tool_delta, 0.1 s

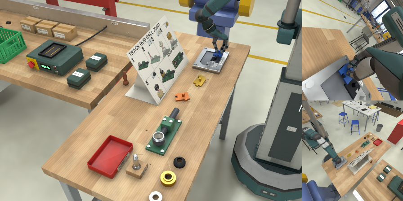R 358 908 1430, 0 99 -12, 99 -2 -17, 5, tips 15 36 124, 24 54 125, 6 57 125. Base. Camera 961, -3 67 74, 100 4 0

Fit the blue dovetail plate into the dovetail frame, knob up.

R501500503500500500495t500508497i500498500m500494497 B500500500
